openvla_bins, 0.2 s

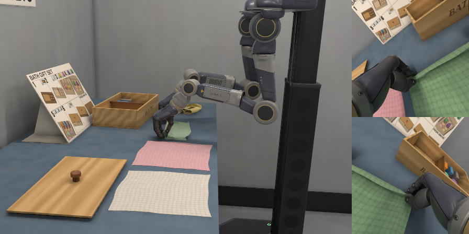R -44 18 1727, -2 98 18, -100 -4 8, 0, tips 15 33 123, 21 46 124, 3 44 124, -13 47 122, -28 49 110. L -55 70 1526, -1 94 33, 100 4 -8, 0, tips 16 -34 123, 21 -46 124, 3 -43 124, -13 -47 122, -28 -49 109. Base. Camera 475, 2 -97 -26

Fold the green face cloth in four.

127 126 125 120 130 121 0 128 128 128 128 128 128 128 128 128 128 128 128 128 128 128 127 125 131 137 130 120 0 128 128 128 128 128 128 128 128 128 128 128 128 128 128 128 128 128 128
